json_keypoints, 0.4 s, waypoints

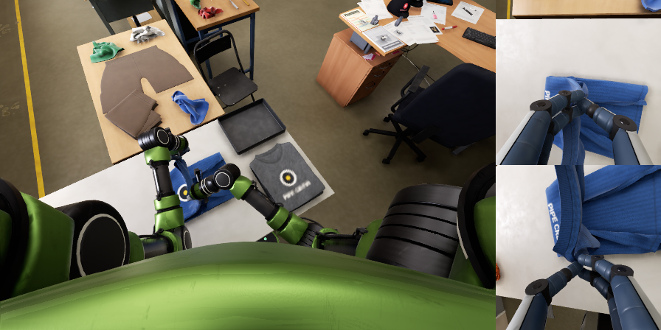R 292 202 207, 5 36 -93, 41 -86 -31, 0, tips 0 -4 145, 12 8 146, -12 5 146. L 486 305 207, 10 29 -95, 49 -85 -20, 0, tips 0 6 143, 12 -1 145, -12 4 144. Base. Head -1 66. Camera 93 -2 980, 40 -1 -92, -2 -100 0
{"right": {"points": [286.6, 158.8, 319.2, 288.0, 210.6, 210.5, 296.1, 193.4, 204.2], "thumb": [0.0, -3.5, 144.6], "index": [11.5, 8.1, 145.8], "middle": [-11.5, 5.5, 146.4]}, "left": {"points": [473.9, 271.1, 321.2, 490.4, 296.8, 204.7, 480.7, 313.8, 208.8], "thumb": [0.0, 6.2, 142.5], "index": [11.5, -0.6, 144.8], "middle": [-11.5, 3.7, 143.6]}, "base": [0.0, 0.0, 0.000], "head": [-0.023, 1.156]}

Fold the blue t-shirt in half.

{"right": {"points": [285.7, 161.8, 319.6, 287.1, 213.7, 210.9, 295.3, 196.5, 204.7], "thumb": [0.0, 24.9, 125.0], "index": [11.5, -14.8, 134.0], "middle": [-11.5, -18.5, 133.0]}, "left": {"points": [472.2, 274.0, 320.5, 488.6, 299.8, 204.0, 478.9, 316.8, 208.1], "thumb": [0.0, -17.0, 128.2], "index": [11.5, 18.9, 133.1], "middle": [-11.5, 20.8, 132.3]}, "base": [0.7, -1.3, 0.000]}
